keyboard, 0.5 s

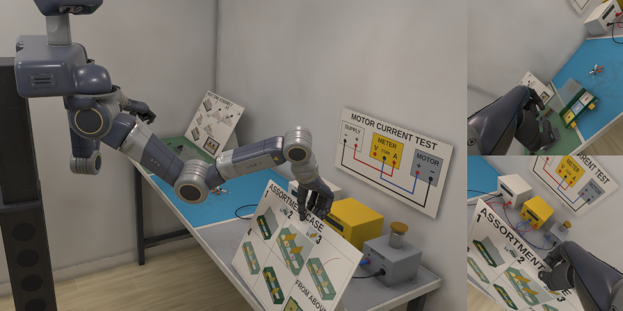R 213 547 975, -15 99 -7, 80 17 58, 0, tips 16 42 124, 22 54 126, 5 52 125, -12 50 122, -28 50 109. L -354 548 1699, 14 94 31, -89 26 -38, 12, tips 17 -28 106, 17 -66 108, 6 -43 74, -10 -41 66, -22 -39 59. Base. Camera 811, 2 36 93, 100 -4 0

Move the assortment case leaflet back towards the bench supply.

R> a43 r35 s19 i4 l9
